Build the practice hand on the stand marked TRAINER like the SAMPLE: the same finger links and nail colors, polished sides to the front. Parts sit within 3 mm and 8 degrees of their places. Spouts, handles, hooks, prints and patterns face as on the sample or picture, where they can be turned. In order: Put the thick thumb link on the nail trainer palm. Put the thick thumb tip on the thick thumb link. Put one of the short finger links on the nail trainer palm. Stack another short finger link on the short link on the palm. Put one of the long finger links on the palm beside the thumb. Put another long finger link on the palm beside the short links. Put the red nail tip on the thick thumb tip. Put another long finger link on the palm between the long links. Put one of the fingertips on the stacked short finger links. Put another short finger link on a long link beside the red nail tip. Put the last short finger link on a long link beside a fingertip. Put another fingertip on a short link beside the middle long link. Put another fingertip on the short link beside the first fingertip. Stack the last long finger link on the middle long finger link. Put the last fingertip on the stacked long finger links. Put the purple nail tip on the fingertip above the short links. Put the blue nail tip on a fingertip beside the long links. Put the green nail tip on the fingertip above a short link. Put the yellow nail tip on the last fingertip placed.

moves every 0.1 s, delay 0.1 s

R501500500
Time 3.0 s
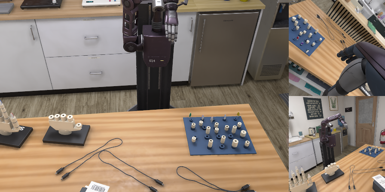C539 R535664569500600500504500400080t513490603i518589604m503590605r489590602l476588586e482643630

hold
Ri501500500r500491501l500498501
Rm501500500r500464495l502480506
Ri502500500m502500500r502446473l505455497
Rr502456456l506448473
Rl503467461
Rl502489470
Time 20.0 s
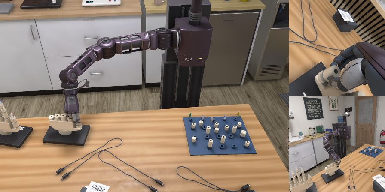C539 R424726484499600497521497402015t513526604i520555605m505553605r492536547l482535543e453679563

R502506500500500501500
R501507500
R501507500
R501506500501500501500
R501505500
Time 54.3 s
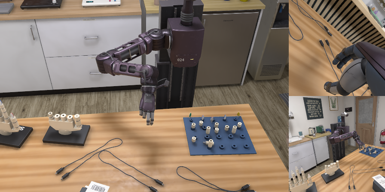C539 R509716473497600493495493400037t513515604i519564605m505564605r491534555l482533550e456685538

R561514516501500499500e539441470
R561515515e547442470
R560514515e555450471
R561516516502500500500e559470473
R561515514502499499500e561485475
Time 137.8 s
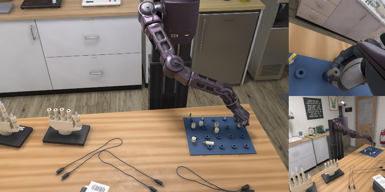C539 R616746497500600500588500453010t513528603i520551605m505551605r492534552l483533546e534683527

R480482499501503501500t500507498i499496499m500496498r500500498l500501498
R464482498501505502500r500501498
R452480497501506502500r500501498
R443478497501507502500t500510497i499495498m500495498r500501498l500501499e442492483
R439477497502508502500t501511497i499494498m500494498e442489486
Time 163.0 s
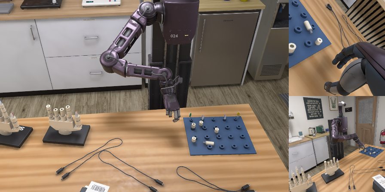C539 R537730493499600500533501406036t513515604i520564605m505564605r492534556l482533550e461680533

R552518506500497499500e543519489
R545516505500497499500
R535513504
R524511503499498500500
R514510502
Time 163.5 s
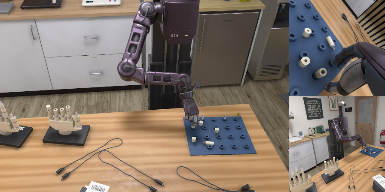C539 R558738495500600501537501407036t513515604i520564605m505564605r492534556l482533550e480689528

R506507501
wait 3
R501500501
hold
hold
R500500501
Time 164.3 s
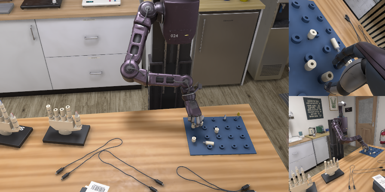C539 R560740495500600500538500407036t513515604i520564605m505564605r492534556l482533550e484691528

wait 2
R501500501
hold
R501501501t500512500i500489500m500489500
R501503500
R501506500t500511500i500489500m500489500
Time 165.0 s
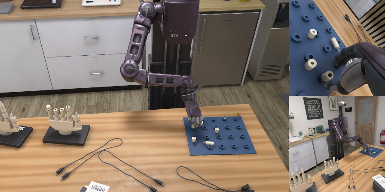C539 R560741495500600500538500407026t513520604i520559605m505559605r492534556l482533550e484691528

R501510500t500501500i500499500m500499500
R501511501t501506498i499497499m500497499r500500499l500500499
R501511501t500503500i500497500m500496500r500500499l501500500
R501508501t500501500r499500500
Rt500503499i500499500m500500499
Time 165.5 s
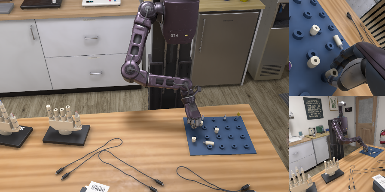C539 R560745495500600500538500407012t513527604i520551605m505551605r492534555l482533549e484692529

Rt501510496i499498498m500498498r500500498l500500498
R501503501t502515495i499496498m500496498
Ri499495498
Rr500500498l501500498
R501498500r500500498
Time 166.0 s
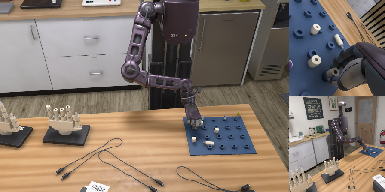C539 R560745495500600500538500407010t513529603i520551604m505551604r492534553l482533548e484693530

R501491500m500494498r500500498l501500498
R496485499i499494498r500500498l500500498
R487482499
R472482498500501500500t501512496m499494498r500500498l500500498e472485499
R459481498e461481503
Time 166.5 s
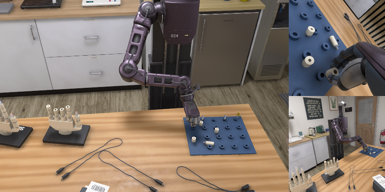C539 R557740494500600500537500407010t513529603i520551605m506551604r492533550l482533545e482691529

R447479496500501500500e452476508
R442479496i499493498m500494498r500501499l500501499
R440478495500502500500
R440477495
R440477495501502501500
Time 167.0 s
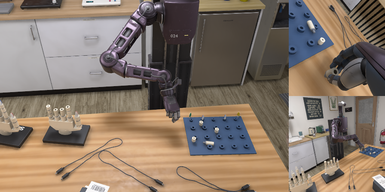C539 R531731492501600500535500407009t513529603i520551605m505551605r492534548l482534543e460681534

R441478495t501513496i498493498r500501499l500501499
R441478494501502501500
R441478494500502500500e465465531
R440477494500503500500e469465532
R439477494t500513495m500493497r499501499
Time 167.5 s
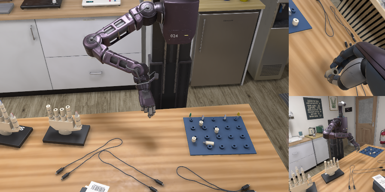C539 R503720489500600501533500406009t513529604i520552605m505551605r492535547l482535542e441666546

R440477494501503501500
R440477493501503501500
R440476492501504501500
R440477492501504500500
R441477492501505500500
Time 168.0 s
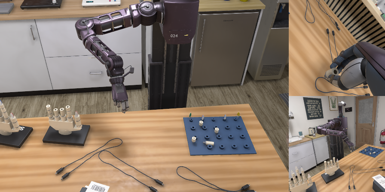C539 R474710486499600502528502404009t513529604i520551605m505551605r491536547l482535542e431653561

R440477493501506501500
R440479495501506501500
R439480496501507501500
R438482498500507500500
R438484500500507501500
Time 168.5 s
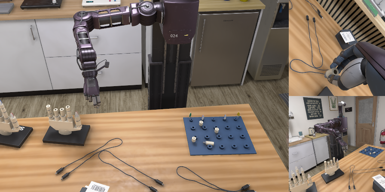C539 R446700483500600503519503402009t513529604i520551605m505551605r491536547l482535542e428647569

R437487503499507501500
R437489504499506501500
R438493506498506500500
R440497506498506500500
R448504505498505501500
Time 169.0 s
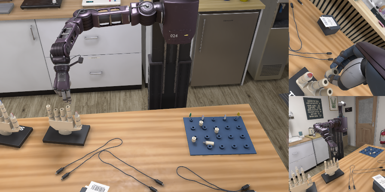C539 R416695485500600502509502400009t513529604i520551605m505551605r491536547l482535542e428645571

R459511504499504501500
R473516503
R487517502
R497514501500501501500
hold
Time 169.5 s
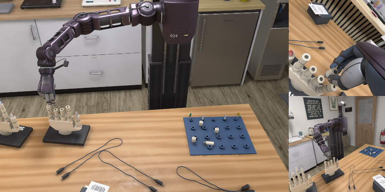C539 R401701486500600500504500400009t513529604i520551605m505551605r491536547l482535542e429648567

hold
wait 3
R501499500
R501498500
hold
R502499500
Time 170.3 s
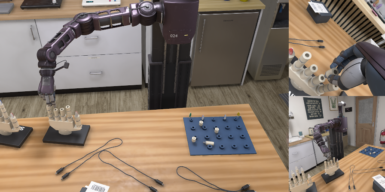C539 R401702486500600500503500400009t513529604i520551605m505551605r491536547l482535542e429649567

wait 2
R502501501498500501500
R502503502497500502500t500512496i499492497
R502504503496500502500
R503505503496500502500
R502505502497500502500
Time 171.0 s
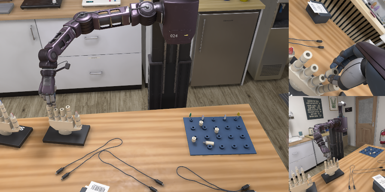C539 R401703486498600497503497400009t512529604i520551605m505551605r491536547l482535542e428648569

R502506501498500502500
R502505500
R502505500
R501504500
R501504500
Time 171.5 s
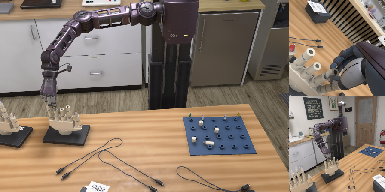C539 R401705486496600494503494400009t512529604i520551605m505551605r491536547l482535542e428648571

R502503500
Rt502513496
hold
hold
R501502500
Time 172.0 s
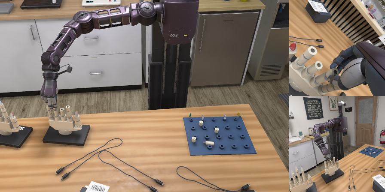C539 R401707486496600494503494400009t512529604i520551605m505551604r491536547l482535542e428648570

R501504500
R501506500
R501506500501500499500
R501505500
R501505500
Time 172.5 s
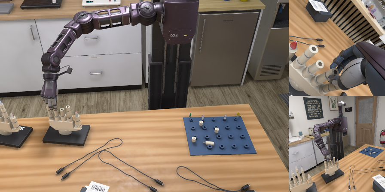C539 R401708486496600494503494400009t513529604i520551605m505551604r491536547l482535542e428649570

hold
hold
hold
R502502500t501507498i499497499m500497499
R502500500t500501500i500499500m500499500
Rt500498500i500502500m500502500
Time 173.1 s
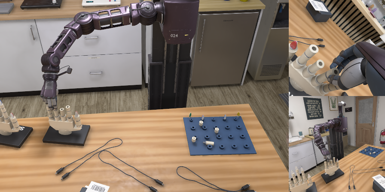C539 R401708487497600494503495400009t513529604i520551605m505551604r491536547l482535542e428649569

R501498499t500496500i500504500m500504500
R502493500t500488500i500511500m500511500r500500501l500500501
R505487499t500487500i500514500m500513500r500498505l500499502
R515484499t500491500i500508500m500508500r500499504l501498505
R527486497501499500500r500498504l500499503
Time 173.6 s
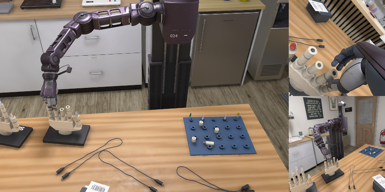C539 R401707486497600495503495400030t512519604i520561605m505561605r491535548l481535543e428648570

R542487495502499500500m500500501r500500504
R552488494503499500500r500500504l500500501
R559488493l501500502
R562490492502499499500
R564493492502499499500
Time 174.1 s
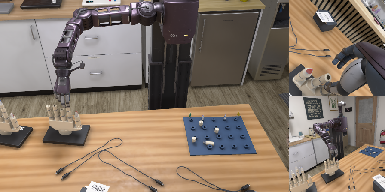C539 R420701484496600498505498400036t512515604i520564605m505564605r491534555l482533547e427645573

R563496492502499499500l500500501
R563502492l500500501
R562508493500500499500l500500501e505509480
R561517494e506511478
R559523495499500498500e508513477
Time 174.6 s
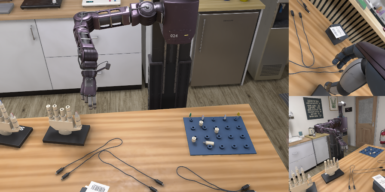C539 R449700480497600500506500400036t512515604i520564605m505564605r491534555l482533549e429648568

R557527495498500499500e510517475
R557527496498501499500
R558527496
R558526497
R559524496500500499500
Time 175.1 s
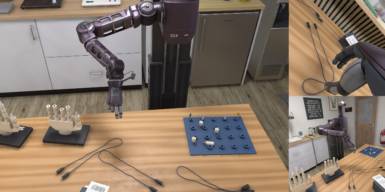C539 R475712478498600498505498400036t512515604i520564605m505564605r491534555l482533549e434656555

R559522497
R559521497e530525468
R560520497500501500500e534525468
R561519496e538524468
R562519496
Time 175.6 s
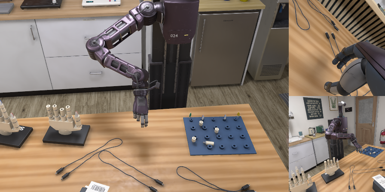C539 R502722476499600498505498400036t512515604i520564605m505564605r491534555l482533549e447669540

R561518496
R560518497501500499500
R560517497
R561517497e551517481
R558516498500500500500e551513484
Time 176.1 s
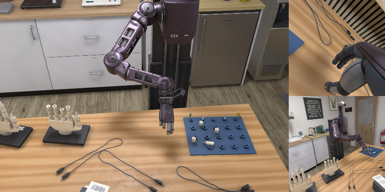C539 R530731474500600499504499400036t512515604i520564605m505564605r491534555l482533549e468680528

R553514498
R545512498500500500500
R537511499
R525510499500500500500
R516509500
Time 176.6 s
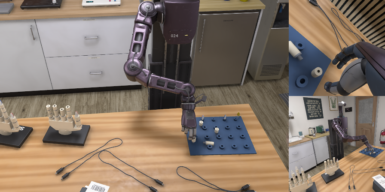C539 R554738473500600500504500400036t512515604i520564605m505564605r491534555l482533549e490685523

R507506501
hold
R500500501
hold
hold
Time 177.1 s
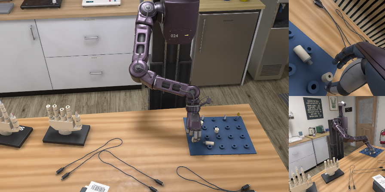C539 R558741472500600500504500400036t512515604i520564605m505564605r491534555l482533549e494687523

hold
hold
R500500501
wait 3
R500506502t500506501i500495501m500494500l500499501
R500512502t500512501i500489501m500488500
R500516502t500512500i500489500m500488500
R501513502t500503499i500497499m500498499
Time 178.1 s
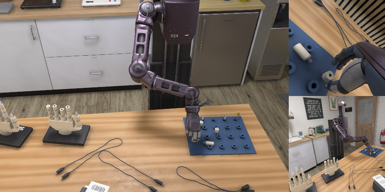C539 R557743473500600500504500400027t512519605i520560606m505559606r491534555l482533550e494688523

R501508502t501508498i499495499m500496499r500500499l501500499
R501503501500500500500t500502500i500498500m500498500r500499500l501500500
Rt501508498i499495499m500494499r500500499l501501499
Rt501513496i499493498m500493498r500500497l500500498
Rt502515495i499492498m500493497l501500498
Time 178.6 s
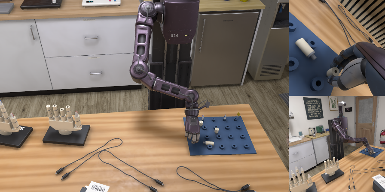C539 R557746473500600500504500400012t513527604i520553605m505551605r491534555l482533550e495689524

R501498501t501510497i499494498m500496498l501500498
R501492501r500500498l501500498
R500485501r500500498e495492495
R493482501r500500498l500500498
R483483501
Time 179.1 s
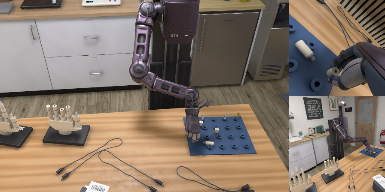C539 R557744473500600500504500400010t513528604i520552605m505550605r492534551l483533546e494688524

R468482502r500500498l500500498
R456479503501500500500
R448477503e449483507
R444476503t501512496i499493498m499495498r500501499l500501499e447480511
R443477503t502513496r500501499e448478514
